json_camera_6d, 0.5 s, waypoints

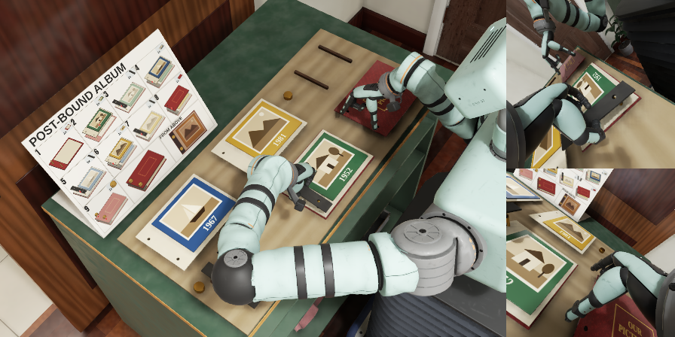R 259 -125 1461, -9 71 69, -80 -47 38, 56, tips 13 -8 104, 13 83 106, 6 36 62. L 115 52 1382, 7 57 82, -62 67 -41, 14, tips 14 -21 91, 15 -57 92, 6 -37 54. Base. Camera 1226, -6 -56 -82
{"right": {"position": [0.259, -0.125, 1.461], "rotation": [-0.597, 0.521, -0.610, -0.798, -0.467, 0.382], "gripper": 0.056, "thumb": [0.013, -0.008, 0.104], "index": [0.013, 0.083, 0.106], "middle": [0.006, 0.036, 0.062]}, "left": {"position": [0.115, 0.052, 1.382], "rotation": [0.784, 0.478, -0.396, -0.617, 0.670, -0.411], "gripper": 0.014, "thumb": [0.014, -0.021, 0.091], "index": [0.015, -0.057, 0.092], "middle": [0.006, -0.037, 0.054]}, "base": [0.000, 0.000, 0.000]}

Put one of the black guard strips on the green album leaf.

{"right": {"position": [0.259, -0.125, 1.461], "rotation": [-0.597, 0.521, -0.610, -0.798, -0.466, 0.382], "gripper": 0.056, "thumb": [0.013, -0.009, 0.104], "index": [0.013, 0.087, 0.104], "middle": [0.006, 0.036, 0.062]}, "left": {"position": [0.118, 0.050, 1.385], "rotation": [0.784, 0.474, -0.402, -0.617, 0.670, -0.413], "gripper": 0.000, "thumb": [0.014, -0.024, 0.089], "index": [0.015, -0.052, 0.090], "middle": [0.006, -0.037, 0.054]}, "base": [0.000, 0.000, 0.000]}
